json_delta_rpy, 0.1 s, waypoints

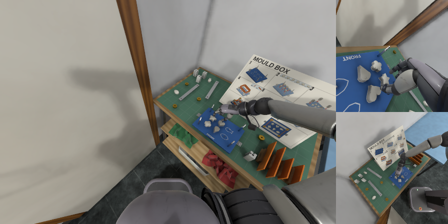R 450 -275 839, 7 15 -99, 47 87 16, 22, tips 13 15 105, 13 62 105, 5 37 62, -8 34 55. Base. Head 0 54. Camera 125 -4 1349, 58 0 -81, 0 -100 0

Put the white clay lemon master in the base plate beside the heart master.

{"arm": {"position": {"x": -1.6, "y": -0.2, "z": 43.3}, "rotation": {"roll": -6.5, "pitch": 3.0, "yaw": -0.2}, "grip": 0.33, "thumb": {"thumb_x": -0.1, "thumb_y": -3.1, "thumb_z": 0.1}, "index": {"index_x": -0.2, "index_y": 4.3, "index_z": 0.1}, "middle": {"middle_x": 0.0, "middle_y": 0.0, "middle_z": 1.3}, "ring": {"ring_x": 0.0, "ring_y": 0.0, "ring_z": 1.0}}, "head": {"pan": 0.2, "tilt": 0.0}}
